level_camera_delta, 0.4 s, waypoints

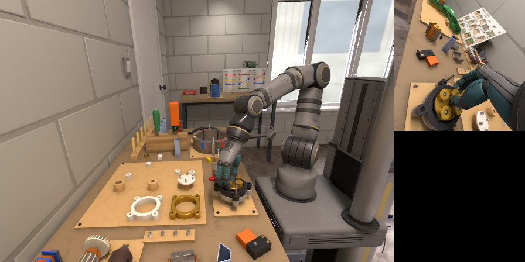R 77 309 459, 0 100 0, -70 0 -72, 14, tips 13 25 104, 20 51 105, 5 51 105. Base. Camera 383, -1 33 94, 100 3 0

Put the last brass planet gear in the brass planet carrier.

R500496500500500500508t500495500i500506500m500506500 B500500500
